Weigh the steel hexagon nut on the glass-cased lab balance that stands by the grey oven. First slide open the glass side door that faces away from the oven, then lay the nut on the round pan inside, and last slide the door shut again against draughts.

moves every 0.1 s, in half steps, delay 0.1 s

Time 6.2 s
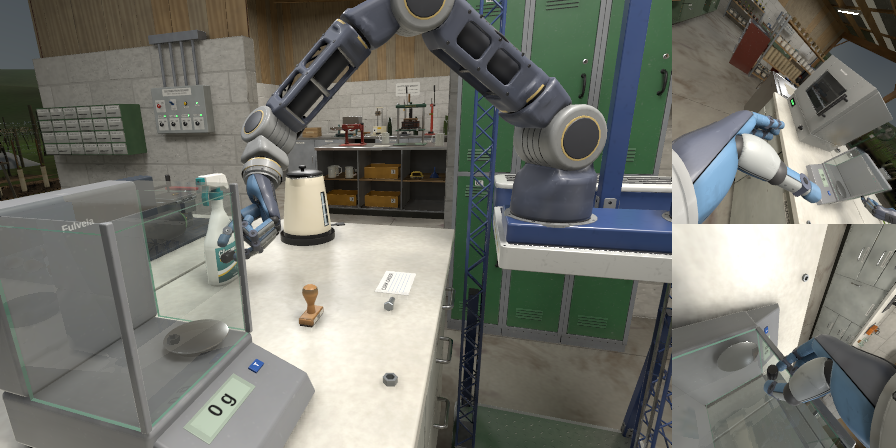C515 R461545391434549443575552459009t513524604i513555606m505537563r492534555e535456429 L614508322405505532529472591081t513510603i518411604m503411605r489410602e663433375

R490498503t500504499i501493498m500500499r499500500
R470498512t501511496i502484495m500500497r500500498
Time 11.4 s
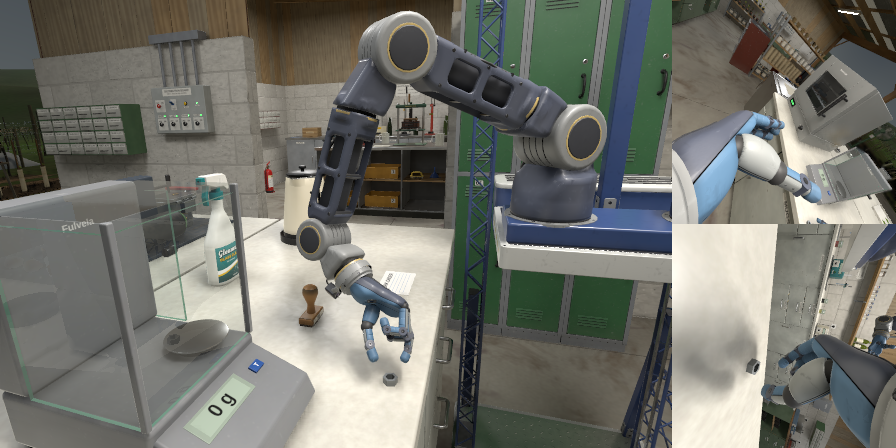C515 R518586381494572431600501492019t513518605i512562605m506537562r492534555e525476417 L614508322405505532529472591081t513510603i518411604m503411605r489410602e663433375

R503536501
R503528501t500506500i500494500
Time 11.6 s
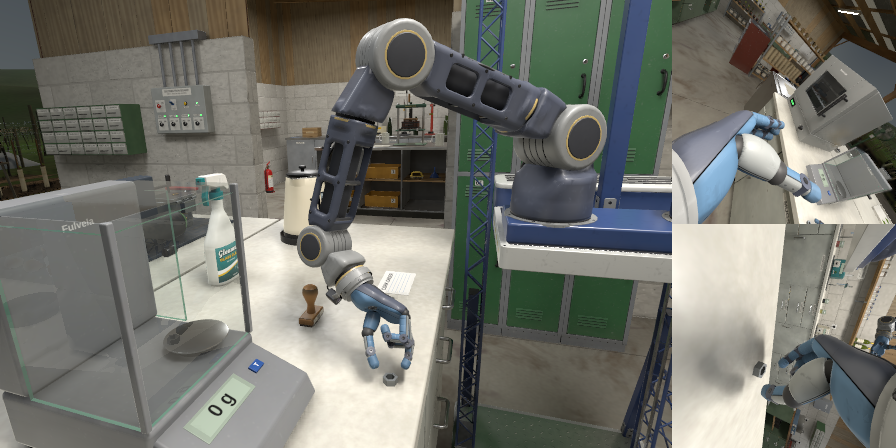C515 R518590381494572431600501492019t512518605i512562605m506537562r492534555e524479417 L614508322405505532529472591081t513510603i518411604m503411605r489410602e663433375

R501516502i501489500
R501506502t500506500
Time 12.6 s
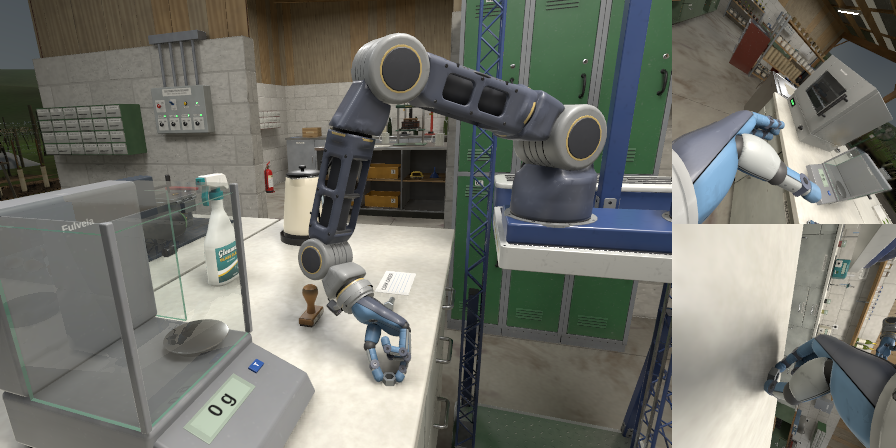C515 R518594381494572431600501492008t513524604i513552605m506537560r492534553e523483417 L614508322405505532529472591081t513510603i518411604m503411605r489410602e663433375

R487450505t500505499i500495499m500500497r500500498e511464512
R470434512498504501500m500500497r500500498
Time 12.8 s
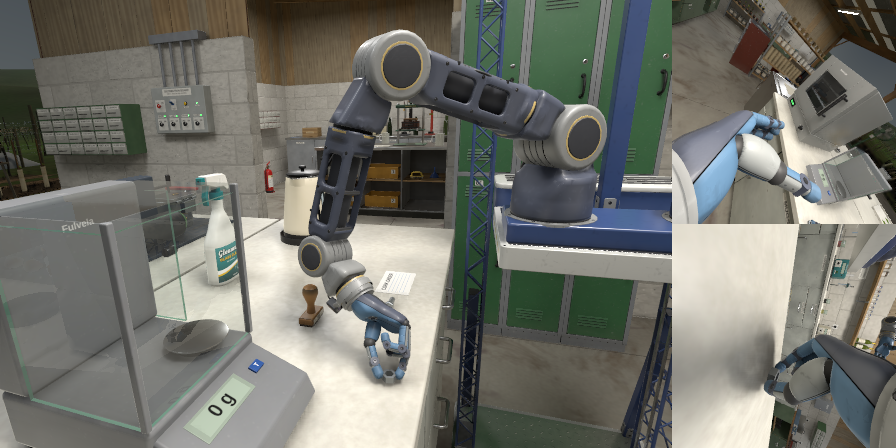C515 R518592381494572431600501491008t513524604i513552605m506537558r492534552e524481417 L614508322405505532529472591081t513510603i518411604m503411605r489410602e663433375

R451430518497510502500m500500498r500501498
R430444523494516501500t501505499
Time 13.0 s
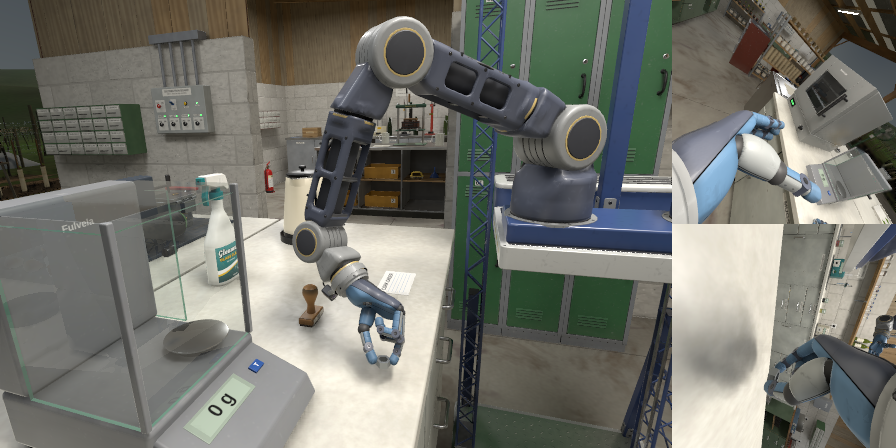C515 R515585382493572431600501490008t513524604i513552605m506537556r492534551e525476419 L614508322405505532529472591081t513510603i518411604m503411605r489410602e663433375

R416464526494522501500
R411476529492526502500
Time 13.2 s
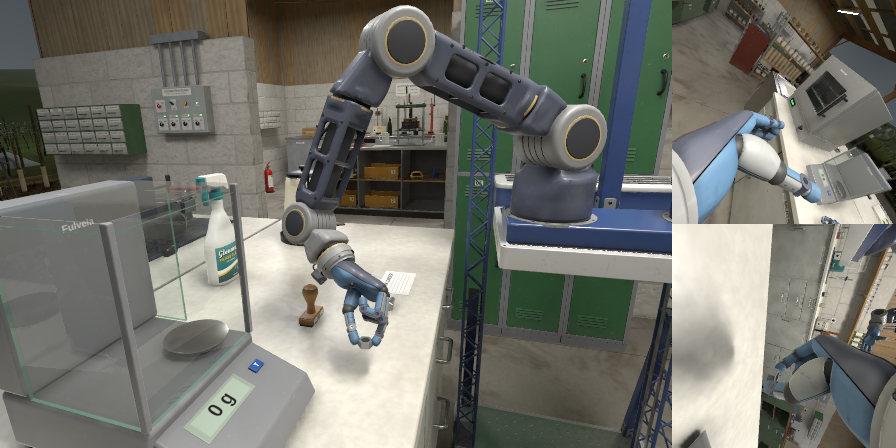C515 R507579384488570430599501485008t513524604i513552606m506537556r492534550e526473422 L614507322405505532529472591081t513510603i518411604m503411605r489410602e663433375

R408476528491526505500
R407478531493524504500
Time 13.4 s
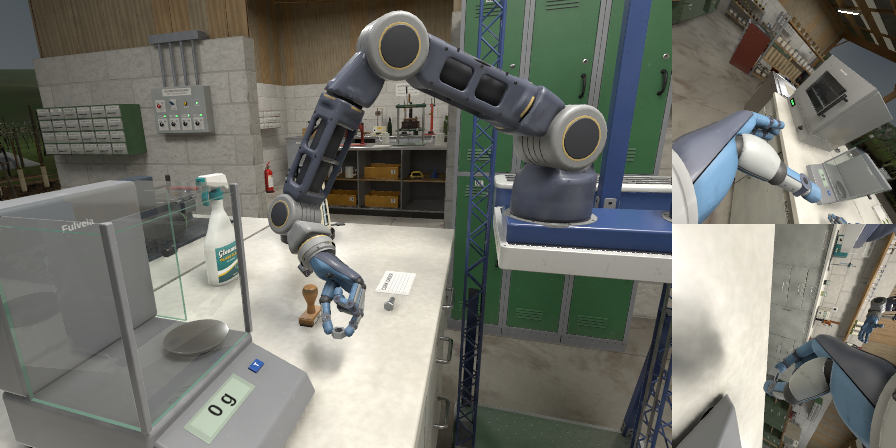C515 R497576387481568429597501476008t513523604i513552605m506537556r492535550e524474426 L614508322405505532529472591081t513510603i518411604m503411605r489410602e663433375

R409478530492524502500
R408478528492526502500
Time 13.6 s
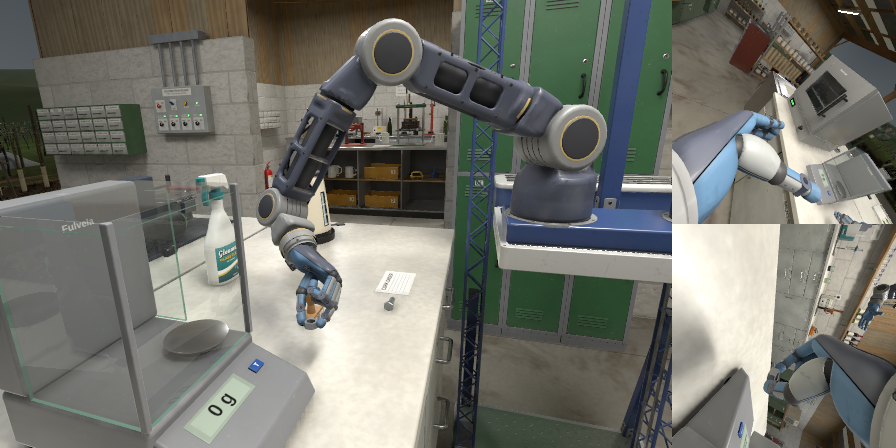C515 R489575389476567430595502469008t513523604i513552605m506537556r492535550e523476429 L614508322405505532529472591081t513510603i518411604m503411605r489410602e663433375

R408476528491526505500
R409478530491526505500
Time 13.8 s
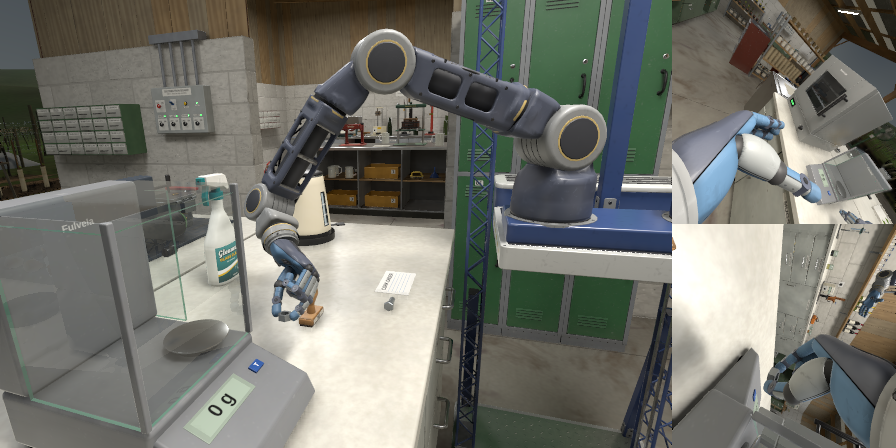C515 R477572393467564431591501458008t513523604i513552605m506537556r492535550e521479433 L614508322405505532529472591081t513510603i518411604m503411605r489410602e663433375

R411478529493524504500
R420480524495522503500m500500501
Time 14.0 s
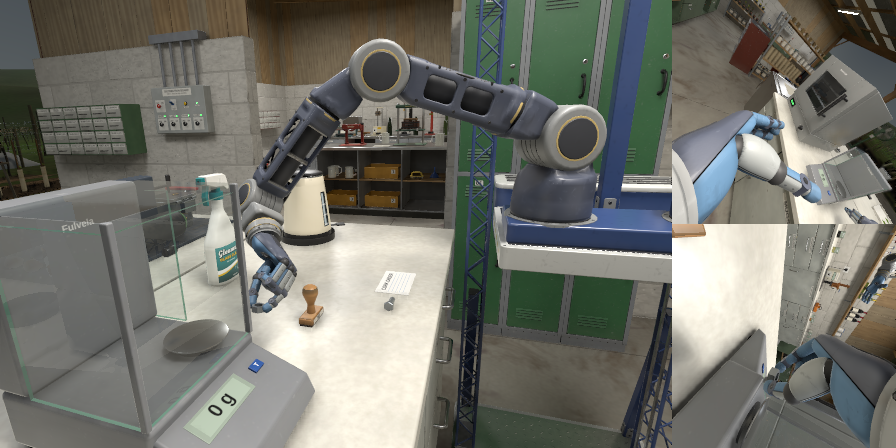C515 R466569396460561432586501450008t513523604i513552605m506537556r492535550e520482436 L614508322405505532529472591081t513510603i518411604m503411605r489410602e663433375

R432482522495520503500t500505499
R453486515495514503500
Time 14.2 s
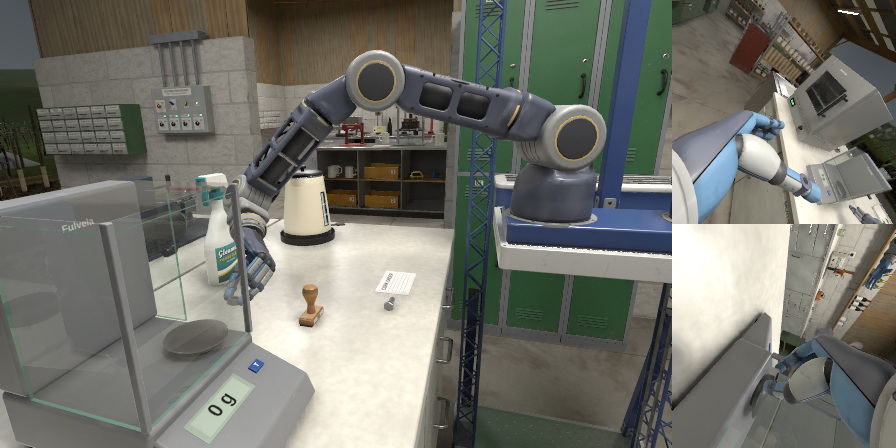C515 R457567398454560434582501443008t513523604i513552605m506537556r492535550e519486438 L614508322405505532529472591081t513510603i518411604m503411605r489410602e663433375

R471492509497508502500
R485494506498504501500
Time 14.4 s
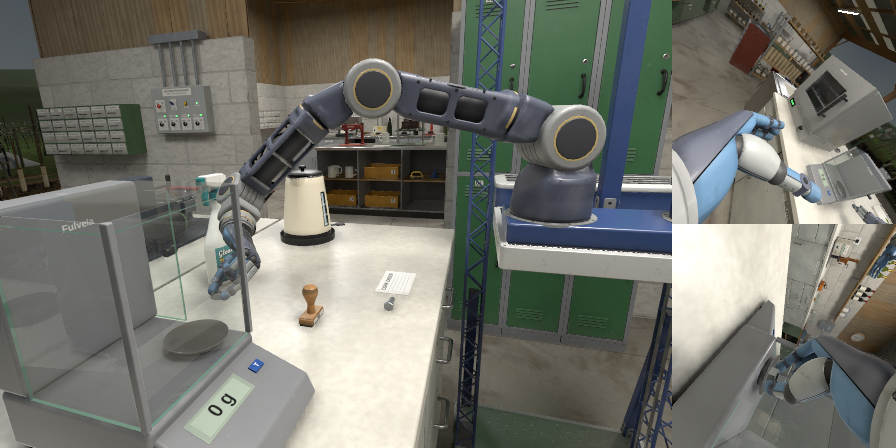C515 R451566400450558436579500438008t513523604i513552605m506537556r492535550e518488440 L614508322405505532529472591081t513510603i518411604m503411605r489410602e663433375

R496498505498504501500
R499498503
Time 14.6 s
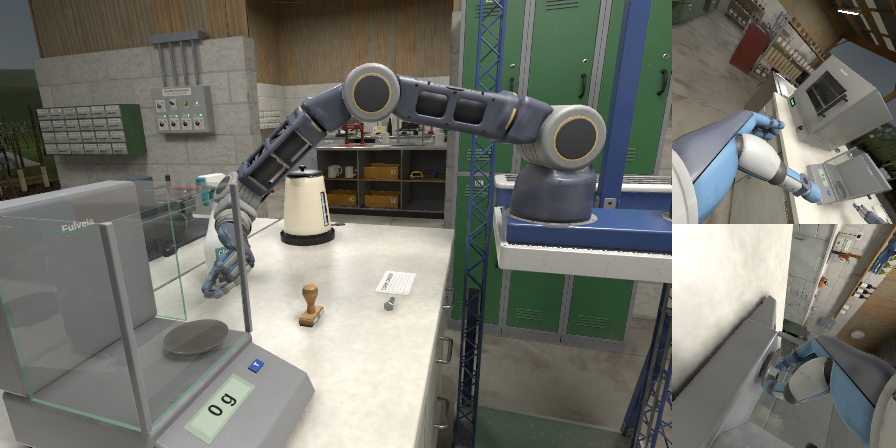C515 R449566400449558436578500437008t513523604i513552605m506537556r492535550e517490440 L614508322405505532529472591081t513510603i518411604m503411605r489410602e663433375

hold
hold
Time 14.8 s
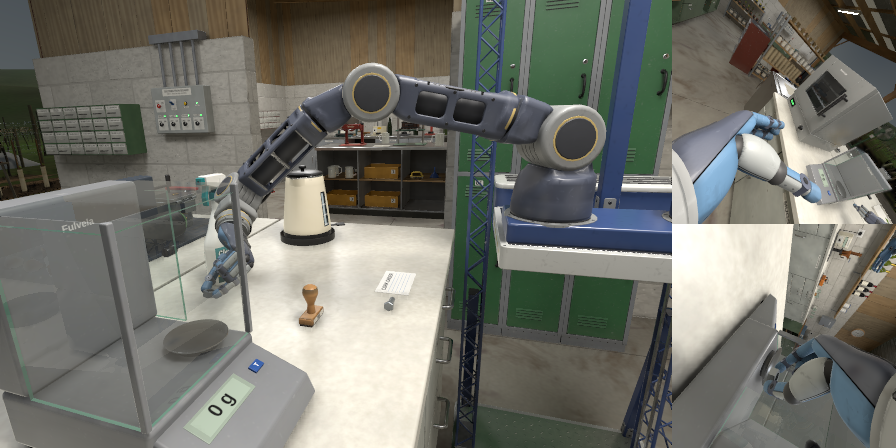C515 R449566401448557437577500436008t513523604i513552605m506537556r492535550e517490441 L614508322405505532529472591081t513510603i518411604m503411605r489410602e663433375

hold
hold
R501498477
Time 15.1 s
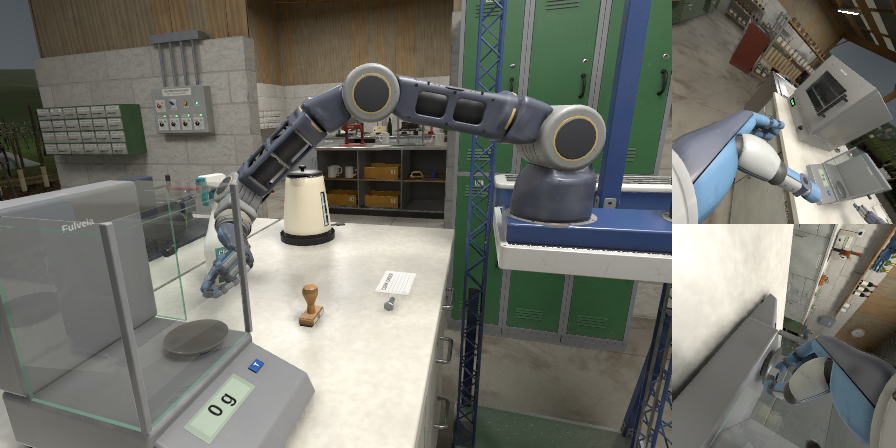C515 R449566401448557437577500436008t513523604i513552605m506537556r492535550e517490441 L614508322405505532529472591081t513510603i518411604m503411605r489410602e663433375

R497498454
R495498438
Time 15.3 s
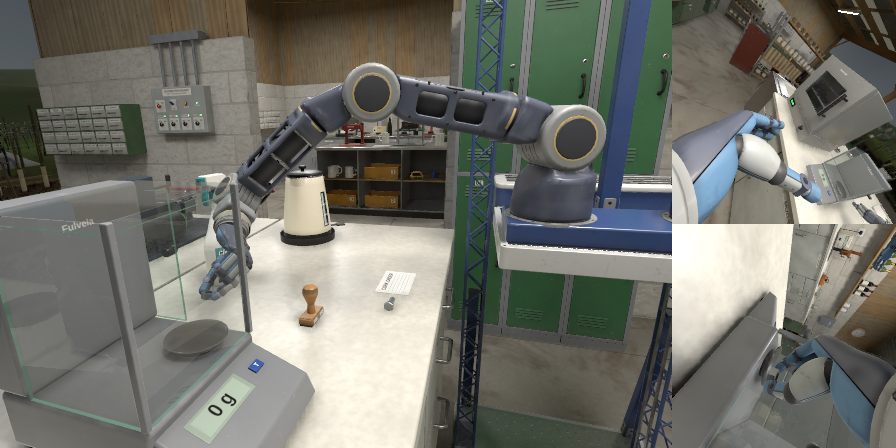C515 R449566397448557437577500436008t513523604i513552605m506537556r492535550e517490440 L614508322405505532529472591081t513510603i518411604m503411605r489410602e663433375

R495498438
R502502442
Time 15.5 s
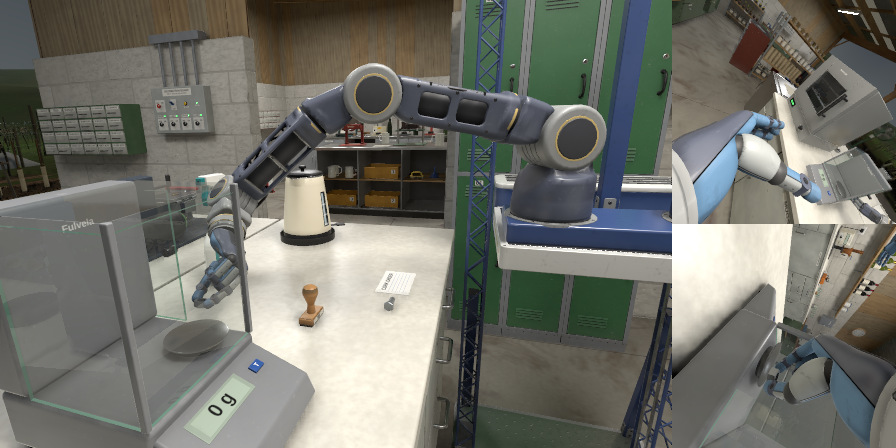C515 R448566390448557437577500436008t513523604i513552605m506537556r492535550e517490436 L614508322405505532529472591081t513510603i518411604m503411605r489410602e663433375

R505506451
R505510472
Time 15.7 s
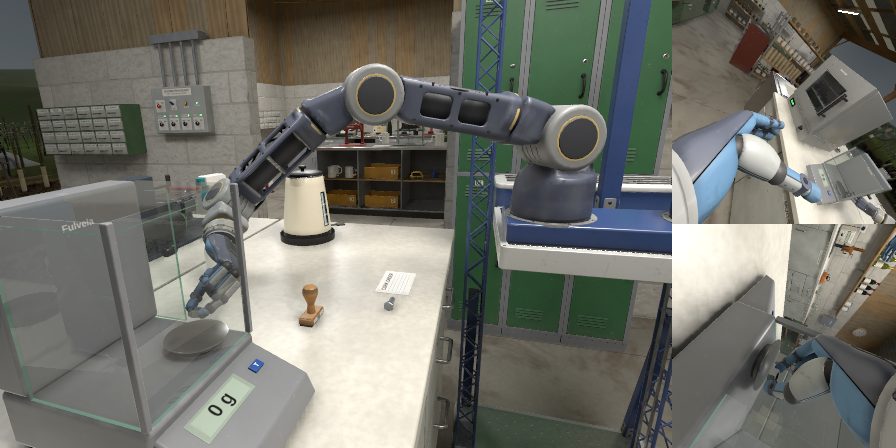C515 R448567384448557437577500436008t513523604i513552605m506537556r492535550e517491433 L614508322405505532529472591081t513510603i518411604m503411605r489410602e663433375

R504514491t500504499i501496499
R501512502t500501500i500499500
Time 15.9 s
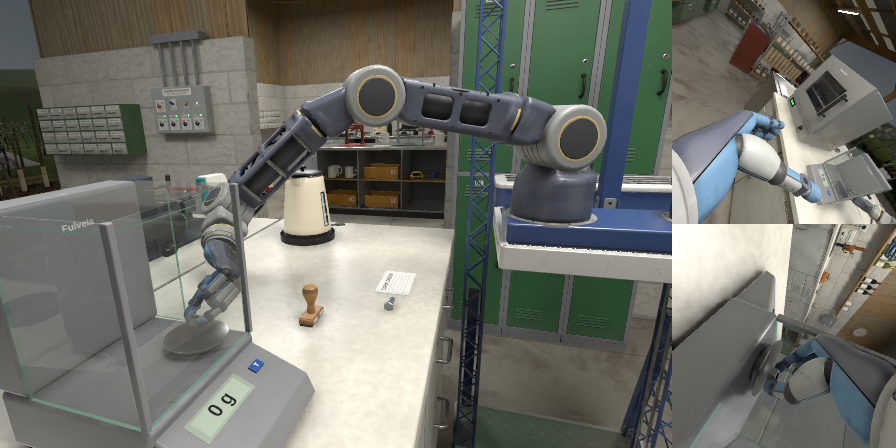C515 R448568382448557437577500436008t513523604i513552605m506537556r492535550e517492431 L614508322405505532529472591081t513510603i518411604m503411605r489410602e663433375

R501506502t500499500i500501500
Rt500497500i500503500
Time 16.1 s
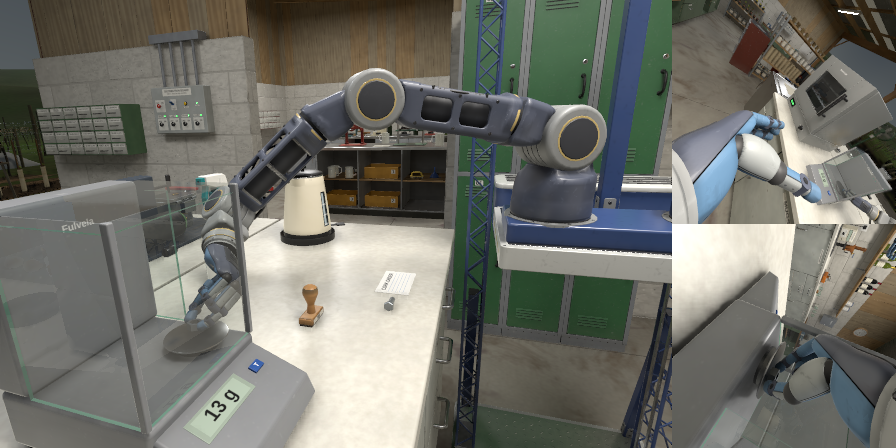C515 R448569382448557437577500436009t513523605i513553606m506537556r492535550e517493431 L614508322405505532529472591081t513510603i518411604m503411605r489410602e663433375

Rt500495500i500505500
Rt500494500i500508500m500500502r500499503
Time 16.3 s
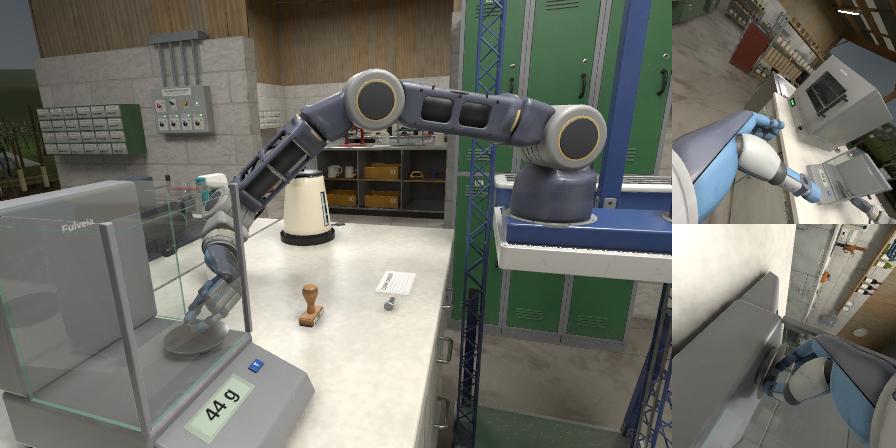C515 R448570381448557437577500436011t513521605i513554606m506537556r492535550e517493431 L614508322405505532529472591081t513510603i518411604m503411605r489410602e663433375

Rt500497500i500506500m500499503r500499504
Ri500503500m500500505r500499504
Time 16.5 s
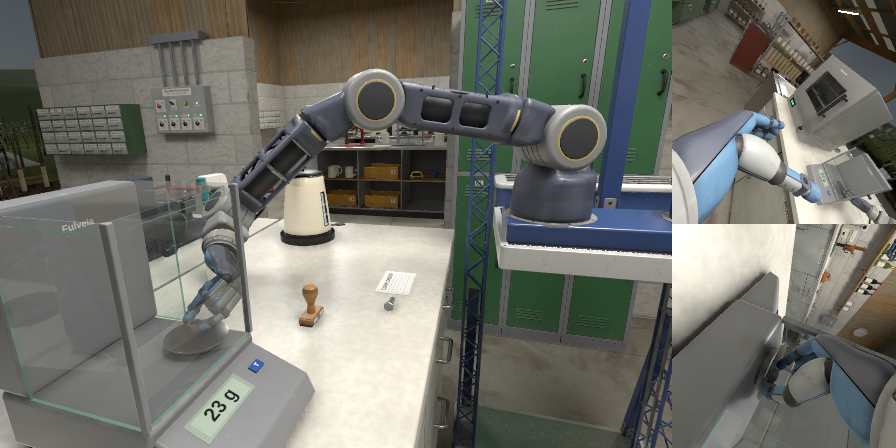C515 R448570382448557437577500436017t513518605i513559606m506537557r492534551e517493431 L614508322405505532529472591081t513510603i518411604m503411605r489410602e663433375

R500494504t500501500r500500503
R499482510r500500502
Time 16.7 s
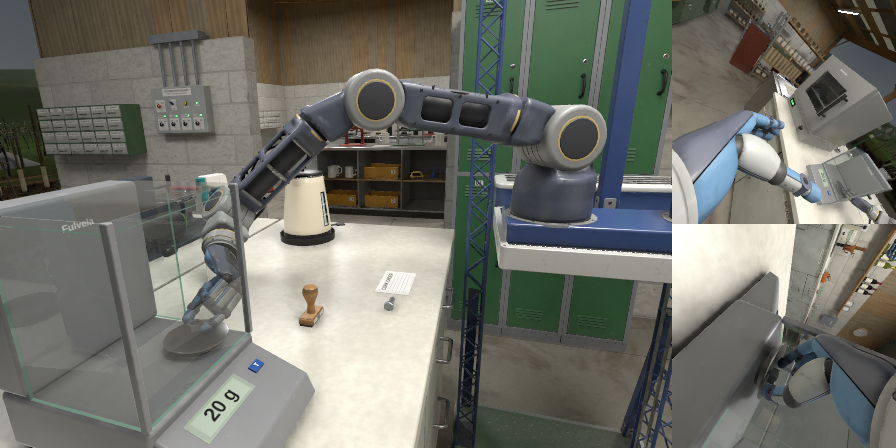C515 R448570382448557437577500436018t513518605i513561606m506536560r492534554e517493431 L614508322405505532529472591081t513510603i518411604m503411605r489410602e663433375

R498472524
R502480554r500500501
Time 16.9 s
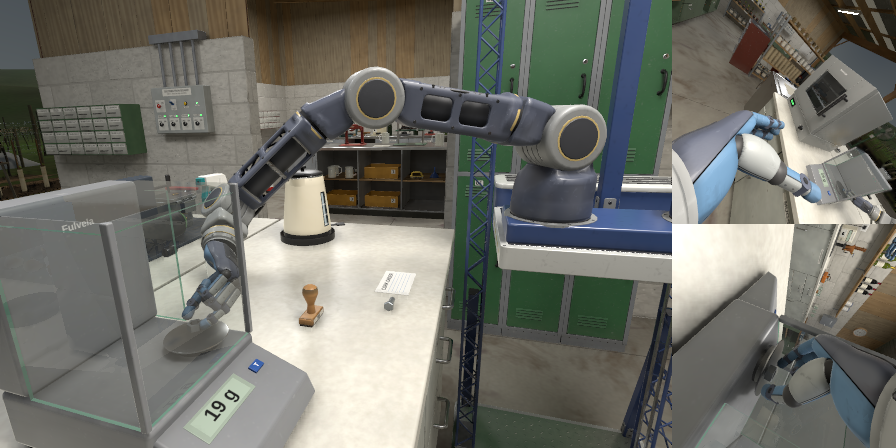C515 R448567383448557437577500436018t513518605i513561606m506537562r492534555e517492432 L614508322405505532529472591081t513510603i518411604m503411605r489410602e663433375

R507490583501500502500
R504482594507496508500m499500501
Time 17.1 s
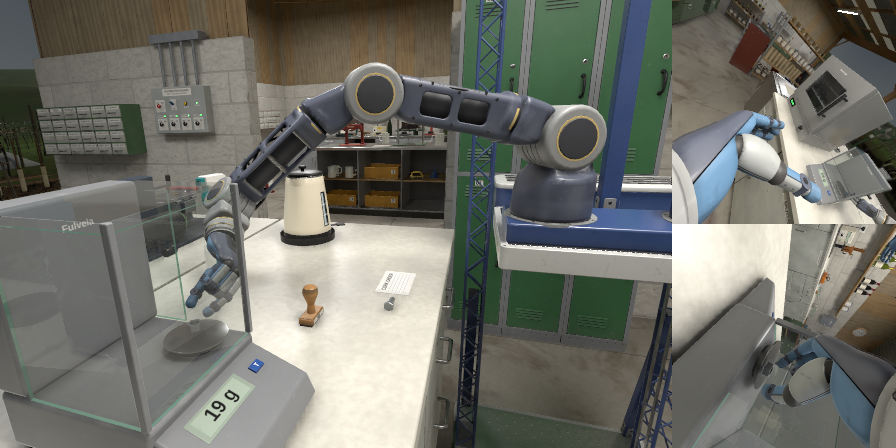C515 R448566387448557437577500436017t513518605i513561606m506537562r492534555e517490434 L614508322405505532529472591081t513510603i518411604m503411605r489410602e663433375

R499470585511492516500
R491462562515490523500
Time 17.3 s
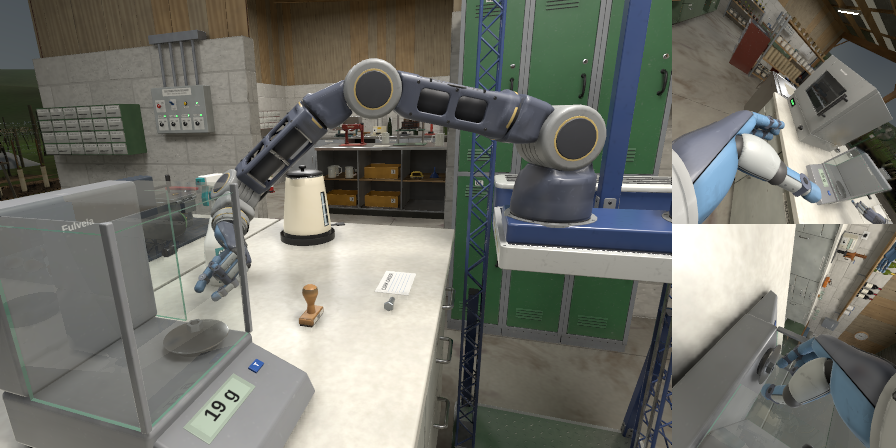C515 R448564399446557438578505438017t513518605i513561606m505537562r492534555e518488439 L614507322405505532529472591081t513510603i518411604m503411605r489410602e663433375

R483458539520490528500
R478460522521488529500
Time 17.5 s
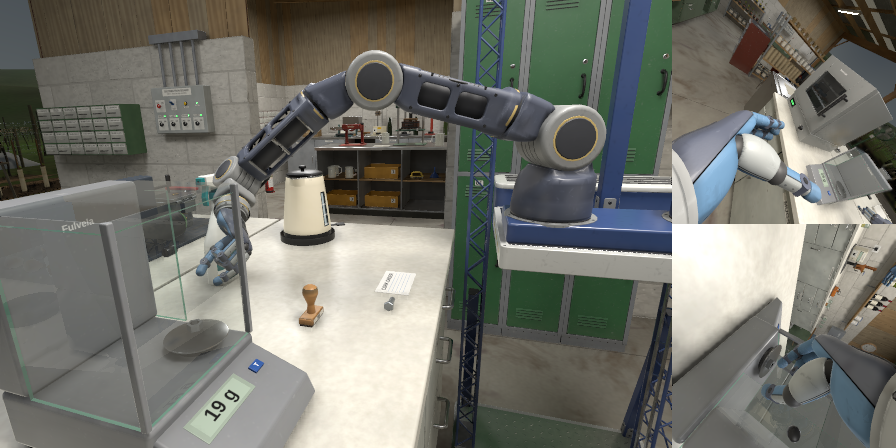C515 R447560405443555439579517441017t513518605i513561606m505537562r492534555e519484441 L614508322405505532529472591081t513510603i518411604m503411605r489410602e663433375

R475464512521488529500
R473466508521490529500
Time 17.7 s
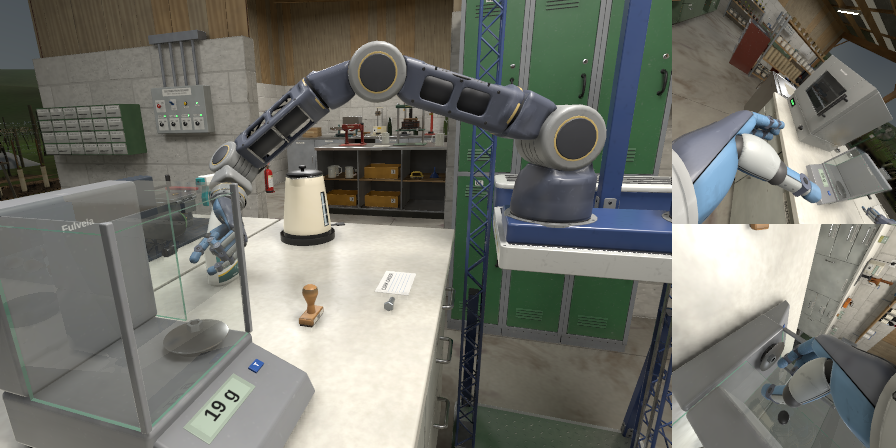C515 R444556407440553440579530447017t513518605i513561606m505537562r492534555e520481440 L614508322405505532529472591081t513510603i518411604m503411605r489410602e663433375

R474466503521490529500
R476472486515492523500
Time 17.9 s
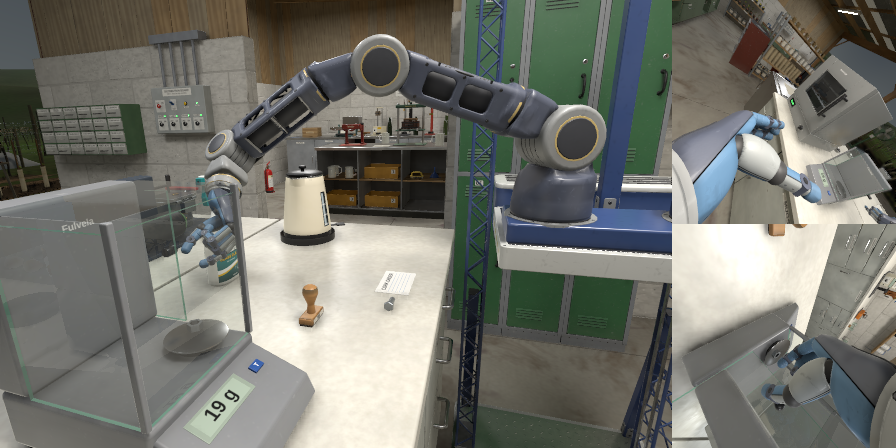C515 R440552408436551442577542453017t513518605i513561606m505537562r492534555e521478438 L614508322405505532529472591081t513510603i518411604m503411605r489410602e663433375

R476478470511494515500
R482486464
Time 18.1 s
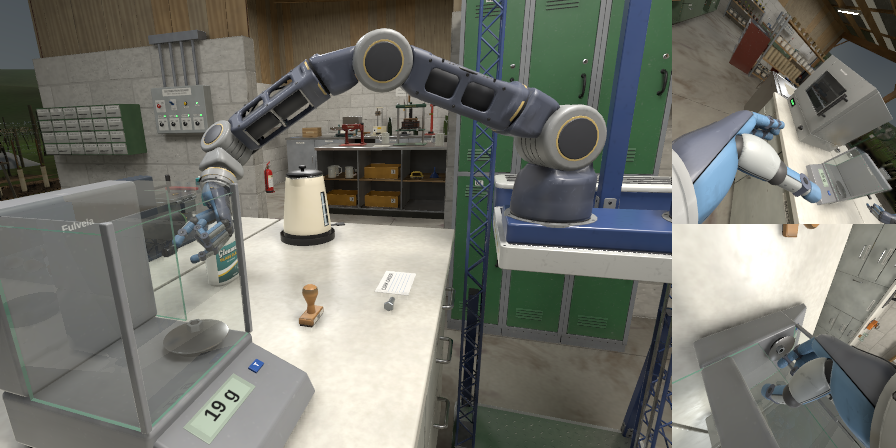C515 R438550407434549443575550457017t513518605i513561606m505537562r492534555e522477436 L614508322405505532529472591081t513510603i518411604m503411605r489410602e663433375

R491492471t500505500i500494500
R496496481
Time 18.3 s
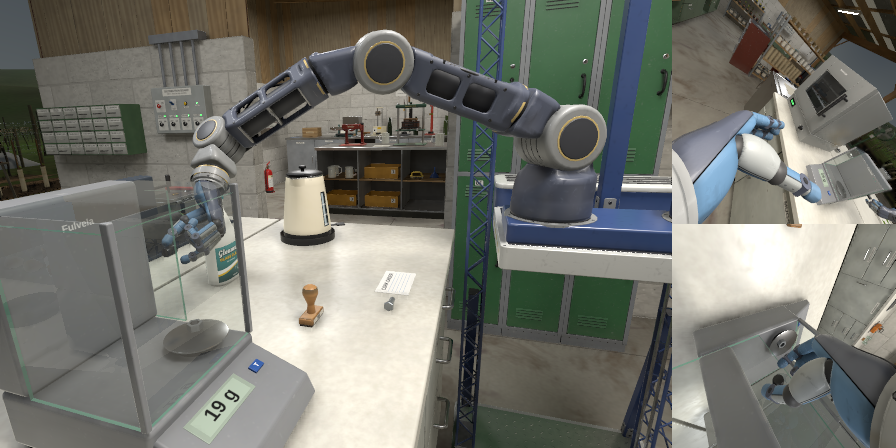C515 R436548402434549443574553459017t513518605i513561606m505537562r492534555e522478434 L614508322405505532529472591081t513510603i518411604m503411605r489410602e663433375

R500498491t500505500i500493500
Rt500505500
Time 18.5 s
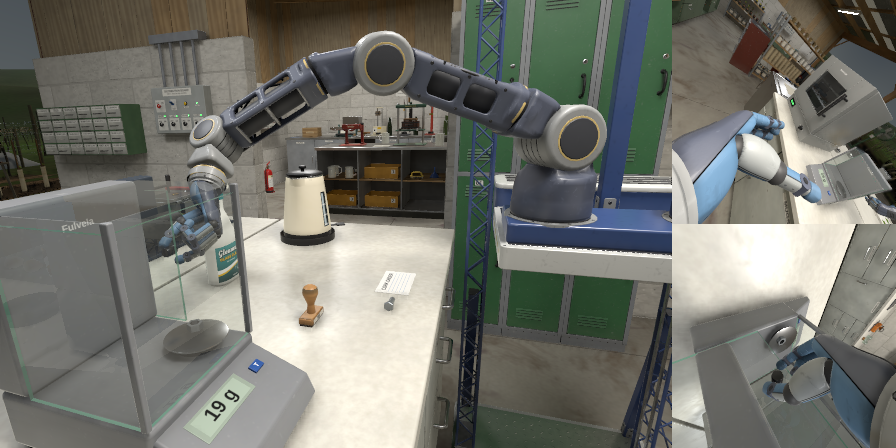C515 R435548400434549443574552459011t513522605i513556606m505537562r492534555e522478432 L614508322405505532529472591081t513510603i518411604m503411605r489410602e663433375

Rt500504499i500494498
Rt500510497i501489496m500500498r500500498
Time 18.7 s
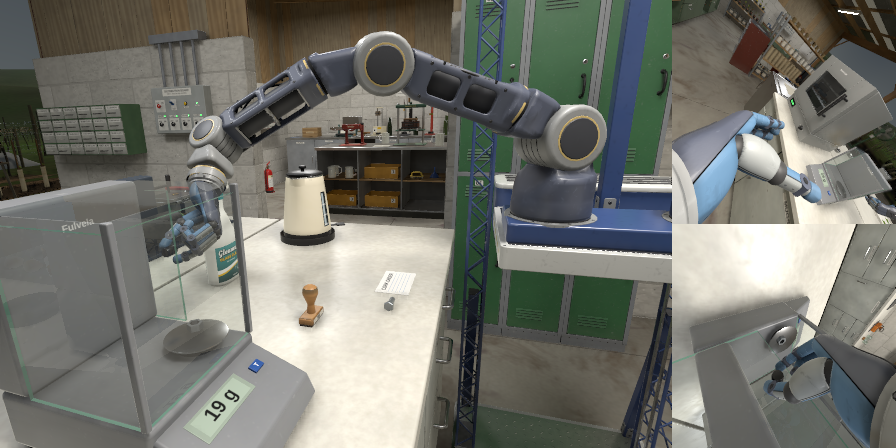C515 R435548400434549443574552459008t513524605i513553606m505537562r492534555e522478432 L614508322405505532529472591081t513510603i518411604m503411605r489410602e663433375

Rt500502500i500499500m501500500r500501500
R507498501t500501500
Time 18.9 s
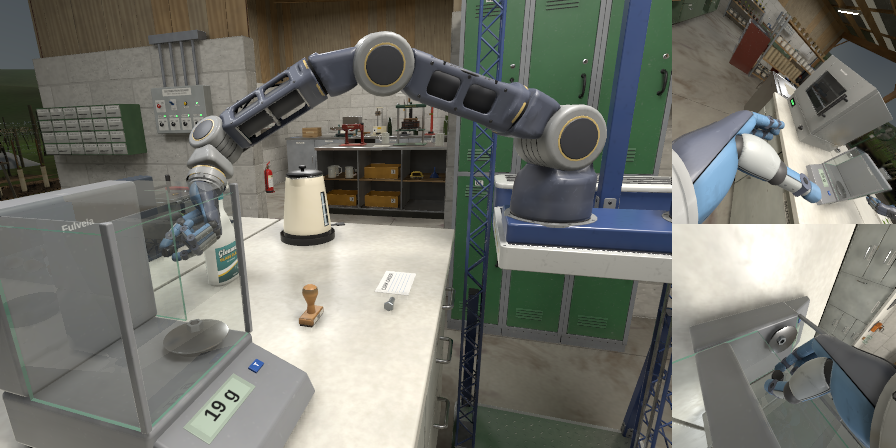C515 R435548400434549443574552459005t513525604i513549604m505537562r492534555e522478432 L614508322405505532529472591081t513510603i518411604m503411605r489410602e663433375

R528498493501500502500t500507498i500497499m500500499r500501500
R552498482t500503499i500501500m500500501r500500501
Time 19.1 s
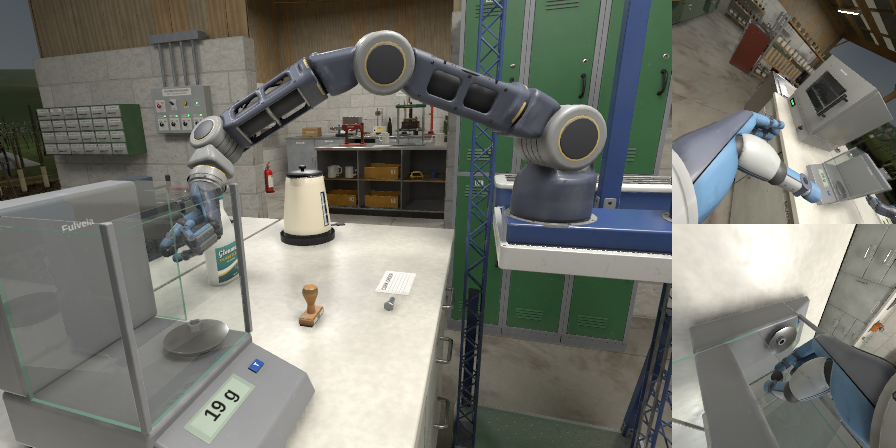C515 R436548400434549443574552459007t513524605i513551605m506537562r492534555e522478432 L614508322405505532529472591081t513510603i518411604m503411605r489410602e663433375

R574498472t500506499
R587498467m500500501
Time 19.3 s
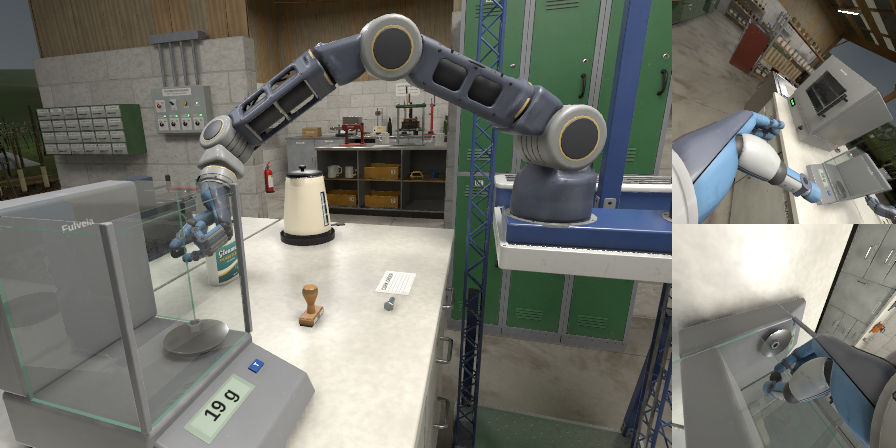C515 R442548397433549443574553459009t513522605i513549605m505537562r492534555e524473431 L614508322405505532529472591081t513510603i518411604m503411605r489410602e663433375

R588498469t499508499
R578498472t499510498
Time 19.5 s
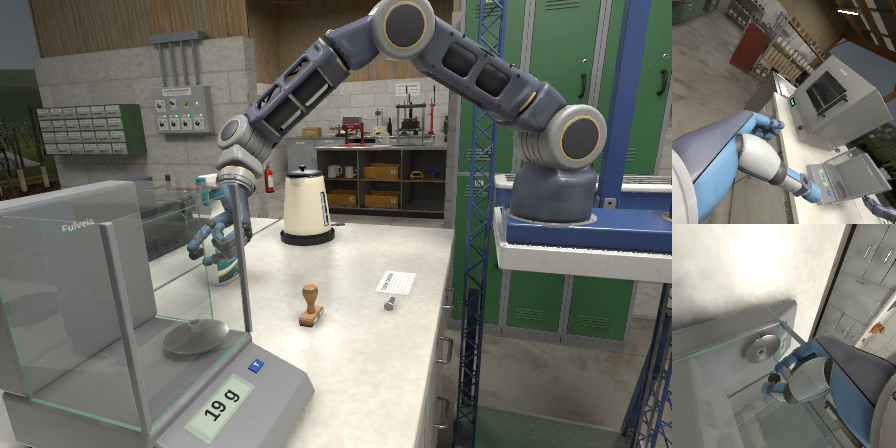C515 R451548394433548444574553458011t513520605i513551605m506537563r492534556e529465430 L614508322405505532529472591081t513510603i518411604m503411605r489410602e663433375

R560498480t499512498
R542498486t499505498i500507500
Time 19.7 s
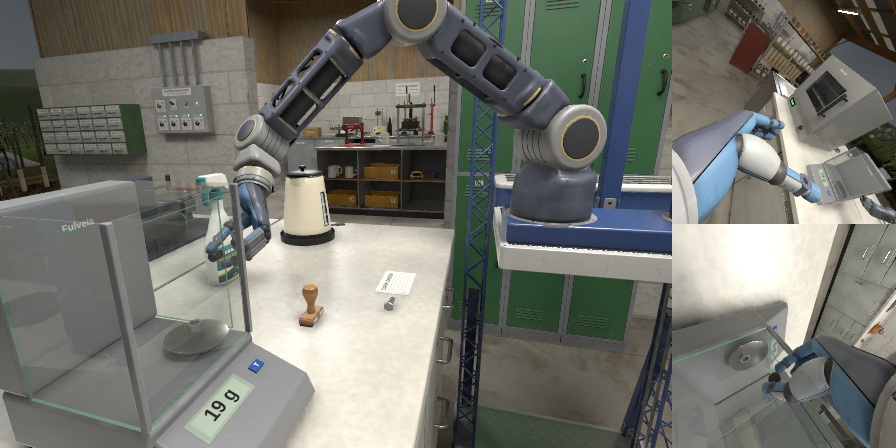C515 R458548392433548444574553458010t513521605i513551605m505537563r492534556e532460428 L614508322405505532529472591081t513510603i518411604m503411605r489410602e663433375

R525498495t499502498i499509500
R513498499t499501498
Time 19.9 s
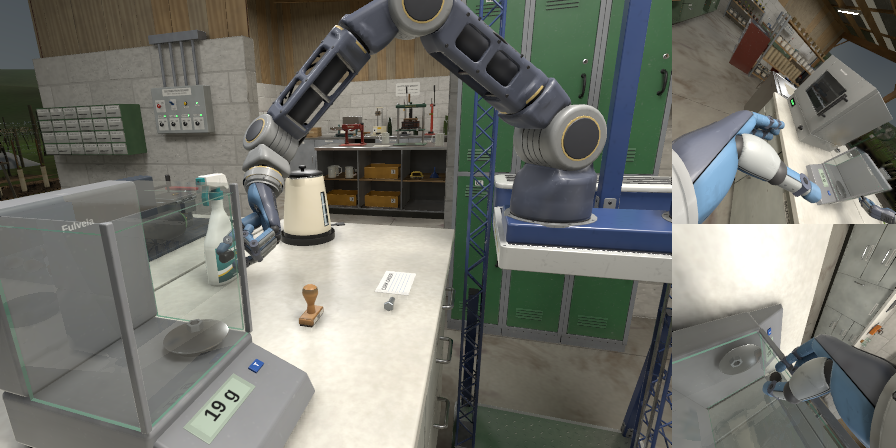C515 R461548391433549444574553459012t513521605i513554605m505537563r492534556e534457428 L614508322405505532529472591081t513510603i518411604m503411605r489410602e663433375

hold
Rt500503498
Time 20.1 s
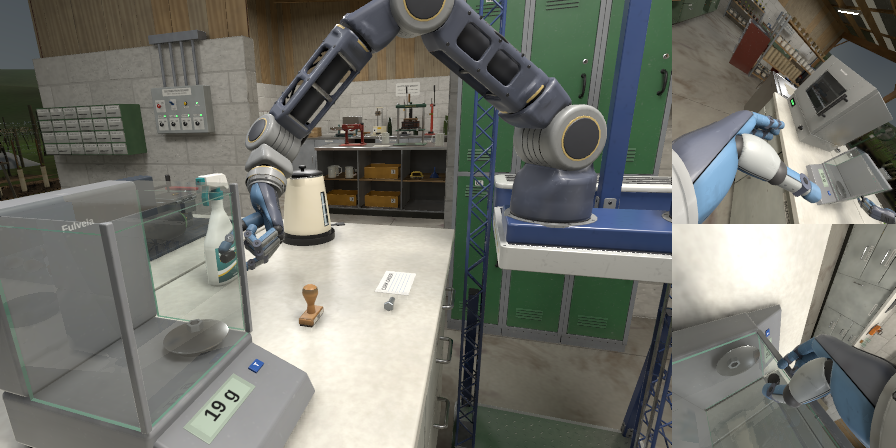C515 R462548391433549443574553459016t512519604i513560605m505537563r492534556e535456428 L614508322405505532529472591081t513510603i518411604m503411605r489410602e663433375

R504498503
Rt500503499
R506498506t500496500i500506500
